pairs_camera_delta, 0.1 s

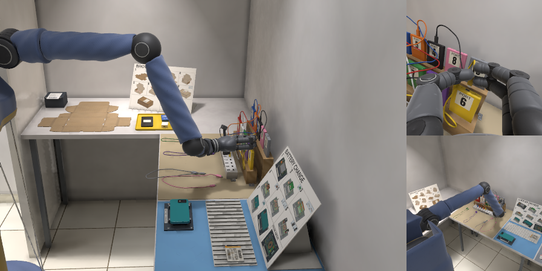R 224 16 1915, 91 -15 40, 42 19 -89, 0, tips 0 -12 158, 15 8 159, -15 8 159. Base. Camera 1012, 3 -91 -42

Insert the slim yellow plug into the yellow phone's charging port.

position x=-2 y=+5 z=+3 rotation rx=-0.1 ry=-2.4 rz=-1.6 thumb thumb_x=+0 thumb_y=+2 thumb_z=-2 index index_x=+0 index_y=+0 index_z=-1 middle middle_x=+0 middle_y=-1 middle_z=-1 | base forward=+0 left=+0 turn_left=+0.0
